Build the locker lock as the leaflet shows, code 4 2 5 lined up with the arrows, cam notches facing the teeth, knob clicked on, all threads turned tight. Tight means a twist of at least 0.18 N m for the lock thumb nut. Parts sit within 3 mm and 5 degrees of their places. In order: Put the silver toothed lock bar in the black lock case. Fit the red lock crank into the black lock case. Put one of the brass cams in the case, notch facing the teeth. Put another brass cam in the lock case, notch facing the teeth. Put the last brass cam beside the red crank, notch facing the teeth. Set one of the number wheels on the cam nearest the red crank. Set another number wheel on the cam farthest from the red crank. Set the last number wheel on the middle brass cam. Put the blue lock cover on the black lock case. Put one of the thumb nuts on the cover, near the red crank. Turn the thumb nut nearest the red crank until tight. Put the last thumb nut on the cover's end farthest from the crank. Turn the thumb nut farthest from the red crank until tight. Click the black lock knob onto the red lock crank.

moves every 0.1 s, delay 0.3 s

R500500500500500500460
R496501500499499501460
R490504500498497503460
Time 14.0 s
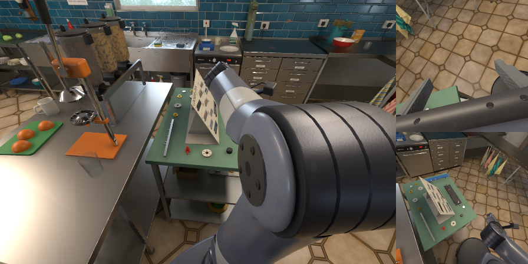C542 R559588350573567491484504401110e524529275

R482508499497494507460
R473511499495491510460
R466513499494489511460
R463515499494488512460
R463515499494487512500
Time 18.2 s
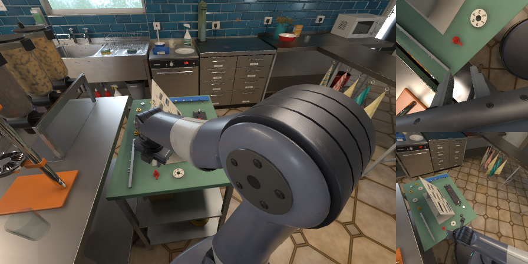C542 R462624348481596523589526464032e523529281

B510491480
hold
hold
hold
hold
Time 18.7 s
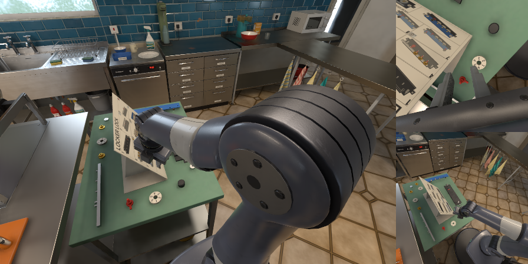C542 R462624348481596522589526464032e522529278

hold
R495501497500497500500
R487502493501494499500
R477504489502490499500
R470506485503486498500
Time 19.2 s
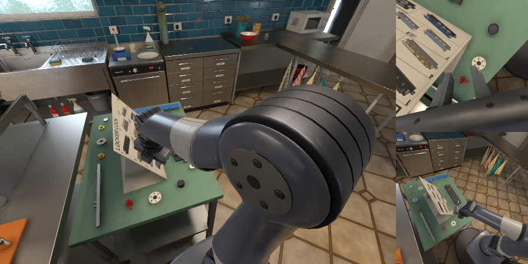C542 R462624348481596522590526464032e522529278

R464507483503484498500
R461507482503483499500
R458508484503482499500
R455508486503482499500
R452508490503482499500
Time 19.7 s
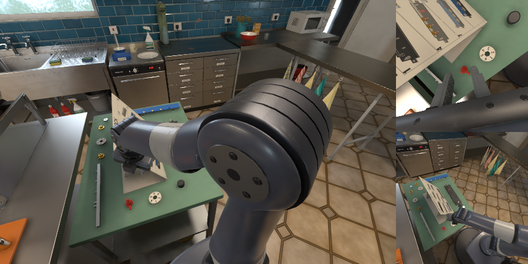C542 R446627341479595522596524488032e517529282

R450509492504483499500
R451512496504484500500
R453517500503484501500
R462527509502487501500
R472536517502491502500
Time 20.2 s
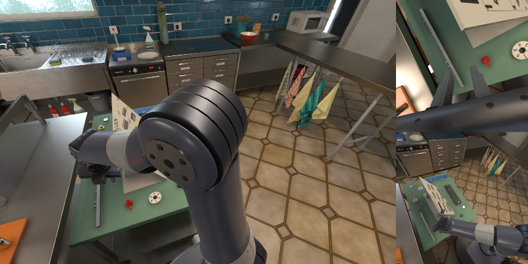C542 R420632334475594521595521522032e501533288

R483538522501495503500
R490535522501497502500
R495526517500498502500
R498516510
R500507505
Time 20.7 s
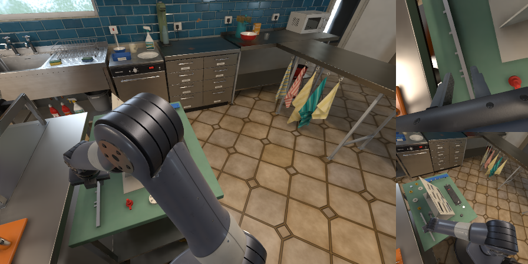C542 R403649341469593519589522540032e482542298

hold
hold
hold
hold
hold
R502498500
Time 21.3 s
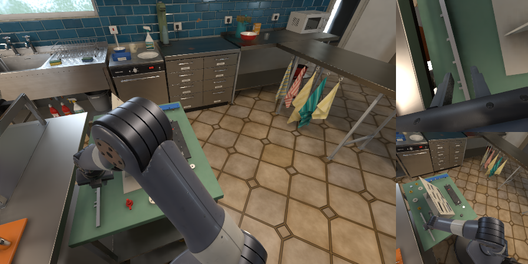C542 R402655345467593518588523541032e477547303

hold
R502498500
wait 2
R499503500499500498500
R497507500497499494500
R494512501495499490500
R491515502493500488500
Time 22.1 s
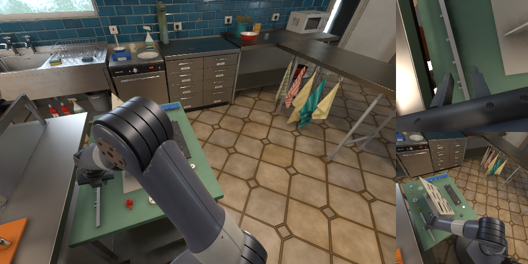C542 R402655345467593518588523541032e478547303

R489518502492500486500
R489518501492499485500
R492517501493499488500
R495515501495500492500
R499514500497500496500
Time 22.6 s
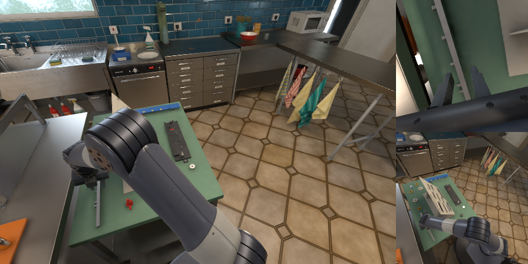C542 R398662346486599508591510540032e467557308

R500513499
R501507500
R501502500
hold
hold
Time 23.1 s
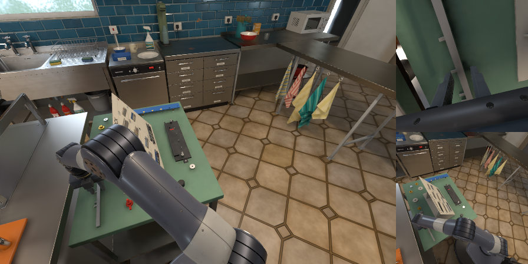C542 R395671346500600500592500540032e459569312

R501499499500500500468
hold
hold
hold
hold
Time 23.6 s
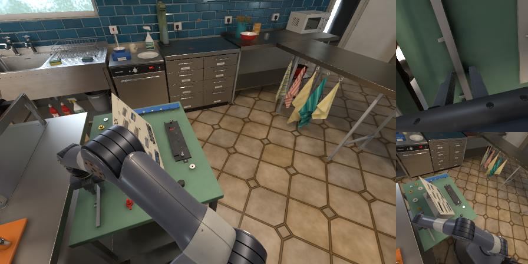C542 R395671346500600500592500540023e458569312

hold
R501494500
R501485500
R501472500
R501458499
R503448497501504500500
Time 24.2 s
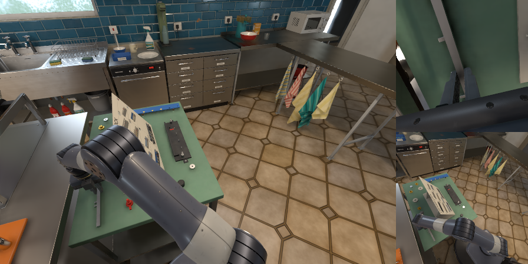C542 R395671346500600500592500540012e459569312

R506445493500510500500
R508445490500515500500
R509445488500518500500
R509447488500519500500
R510445488500519500500
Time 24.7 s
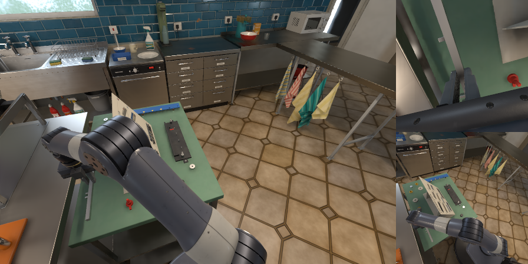C542 R396649345500600500594500533012e465559308

R510447488500518500500
R509446487500519500500
R509446487499519500500
R509448488499518500500
R510451491500518500500
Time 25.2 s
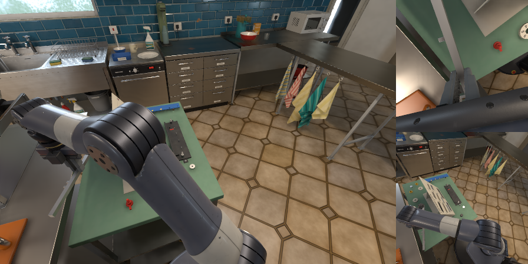C542 R400620339500600501600500499012e475548301

R511459496500519500500
R512471504500519500500
R512482511500518500500
R513490517500518500500
R514495521500519500500
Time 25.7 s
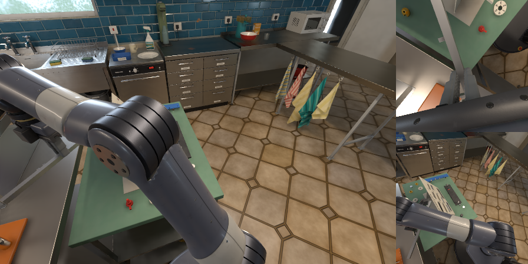C542 R405593333500600501593501463012e481543297

R514498523500519500500
R514499522500519500500
R514500522500518500500
R514499523500518500500
R514499523500519500500
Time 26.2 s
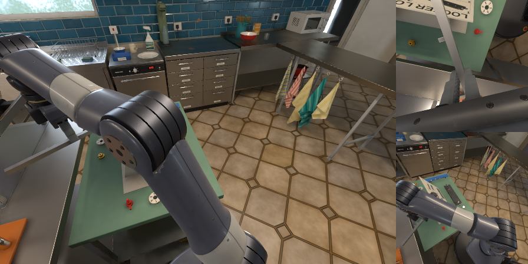C542 R412588343500600500573500432012e483542300

R514499522500519500500
R514499522500518500500
R514499522500518500500
R514499522501519500500
R514499523501519500500
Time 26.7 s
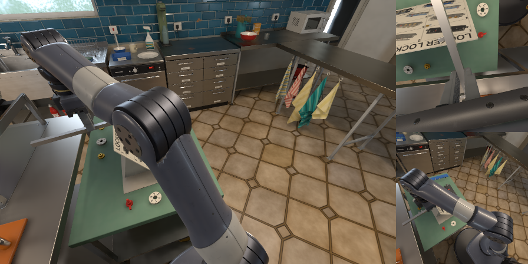C542 R418588354500600500548500412012e485544306

R514499523500518500500
R514499523500519500500
R514499522500519500500
R514499522500519500500
R514498522500518500500
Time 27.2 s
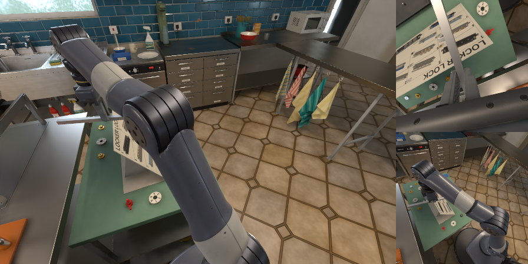C542 R425588368500600500510500401012e486546312

R515499522500518500500
R515501522501519500500
R514504523501519500500
R516510525500518500500
R518521528500518500500
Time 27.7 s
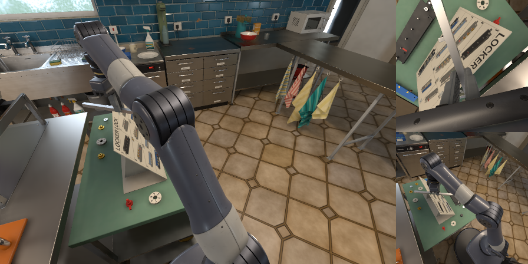C542 R432588381501600500474500404012e486550320

R519530529500517500500
R519538530500515500500
R518540529501513501500
R518543528501513500500
R519542528500513500500
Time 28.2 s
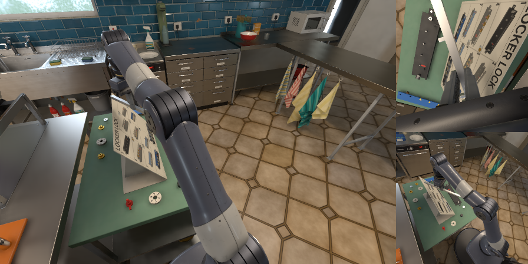C542 R441598396501600500442500419012e488555328

R518541528500513500500
R515532522500510500500
R508515510501505500500
hold
hold
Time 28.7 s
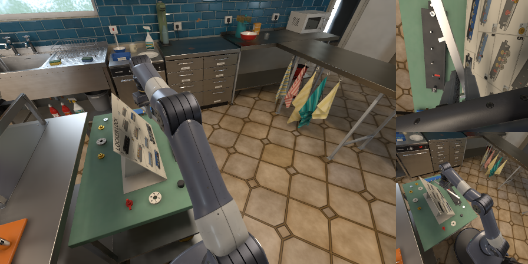C542 R449619410501600500425500434012e490563338

hold
hold
R508517512500506500500
R515536525500511501500
R519544530499513501500
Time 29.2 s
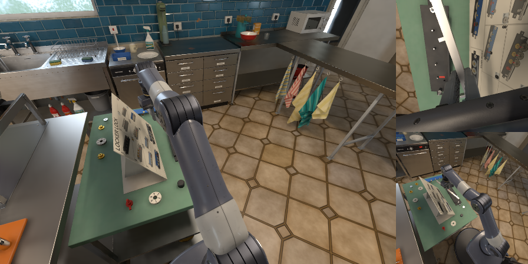C542 R451625414501600501421501439012e491565340

R519541528500513500500
R517539526501512500500
R515536524501511500500
R511526518500509500500
R508516511500506500500
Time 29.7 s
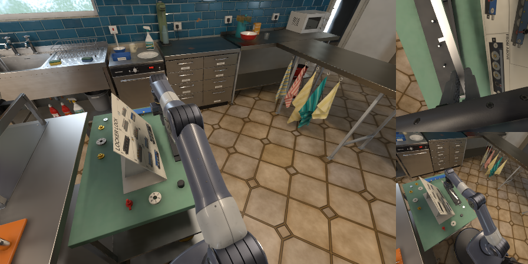C542 R459645428501600500410500457012e492578350

R504506504
hold
hold
hold
hold
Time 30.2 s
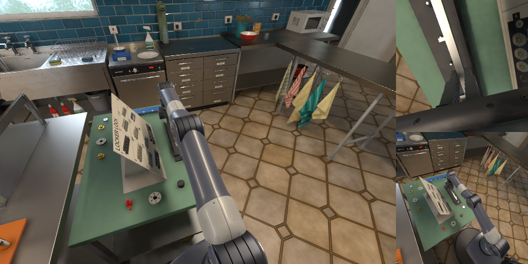C542 R463656435500600500405500468012e494593357

hold
R500498498
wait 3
R497507497
R494516496
R494521496
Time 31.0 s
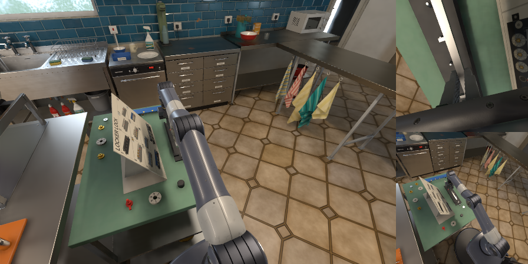C542 R463656435501600500405500468012e494592356

R496521497
R498516498
R500510499
R500504499
hold
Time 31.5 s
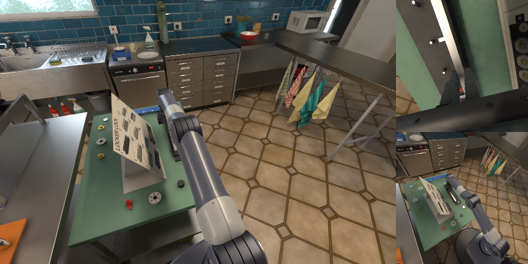C542 R461663434501600500405501468012e492594357

hold
R501498499
hold
R501499499
R501502499
